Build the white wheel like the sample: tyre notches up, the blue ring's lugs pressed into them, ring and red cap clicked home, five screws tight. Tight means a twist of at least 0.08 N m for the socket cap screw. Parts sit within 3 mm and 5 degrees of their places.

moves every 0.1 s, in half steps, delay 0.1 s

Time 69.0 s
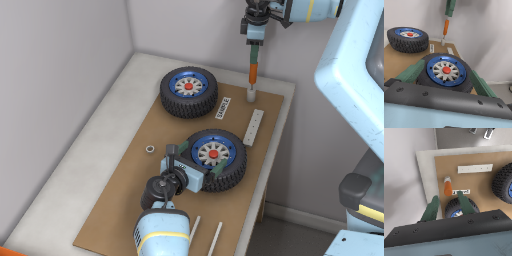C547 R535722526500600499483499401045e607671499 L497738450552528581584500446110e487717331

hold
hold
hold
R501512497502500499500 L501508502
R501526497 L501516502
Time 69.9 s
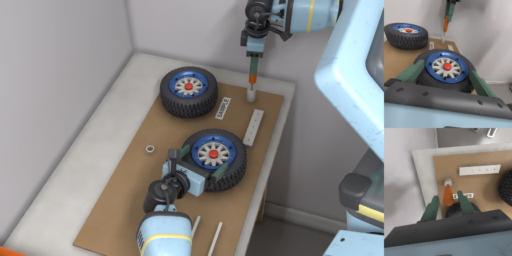C547 R535736526500600502483502401045e608677499 L498743450552527581584500446110e489719331

R500538500
R498524501
hold
hold
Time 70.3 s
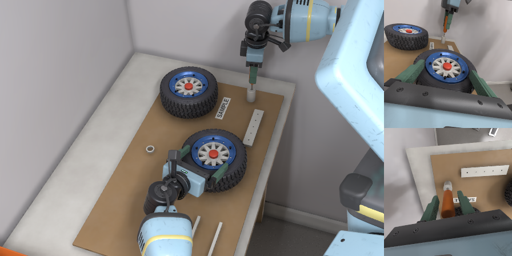C547 R535742525500600501483501401045e608680499 L498743450552527581584501446110e489720331

R501500502500500500460
R501500502500500500460
R498500501500500500460
R498500501500500500472
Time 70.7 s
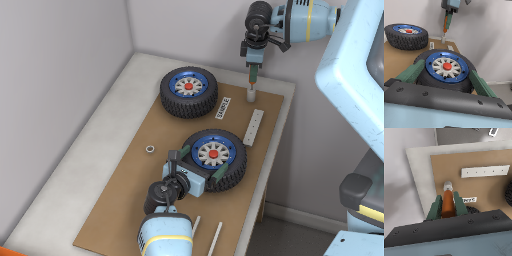C547 R535742526500600502483501401022e608680499 L498743450552526581584501446110e489720331

hold
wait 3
R500486500
R500470500
R498446501
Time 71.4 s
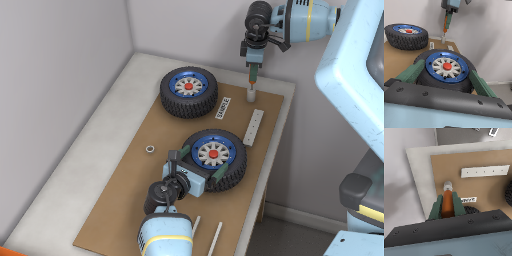C547 R536740525500600502483502401022e608678499 L498743450552526581584501446110e489720331

R497426499
R496412495497496499500
R496412491497486499500
R488438479497466499500
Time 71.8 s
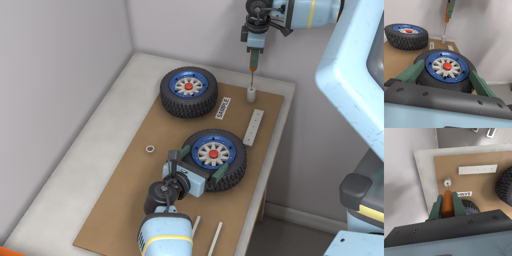C547 R535723525500600501486501401022e607670499 L498743450552527581584501446110e489720331

R480466467498446501500
R475488461500436500500
R474496459500434500500
R473500455500430500500
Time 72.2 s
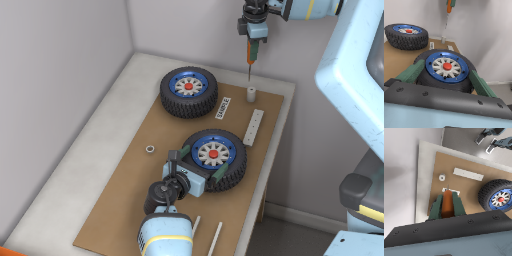C547 R531716517500600500527500404022e604669497 L498743450552526581584501446110e489720331

R474502457500430500500e483494492
R474502457500430500500
R474500459500432500500
R474498457500432500500
